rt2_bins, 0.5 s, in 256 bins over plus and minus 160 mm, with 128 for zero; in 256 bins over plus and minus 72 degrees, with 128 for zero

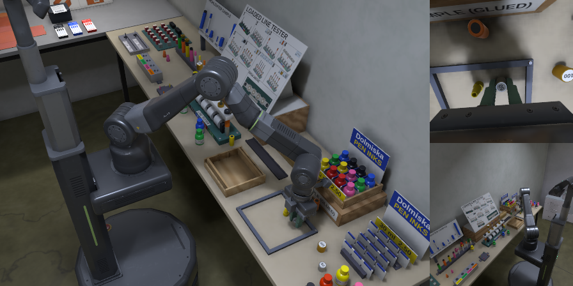R 440 -523 18, 0 0 -100, 0 -100 0, 21. Base. Camera -170 -1174 1088, 33 68 -65, 89 -45 -1

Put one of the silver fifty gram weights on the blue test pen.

0 128 157 183 128 128 123 222 128 128 128
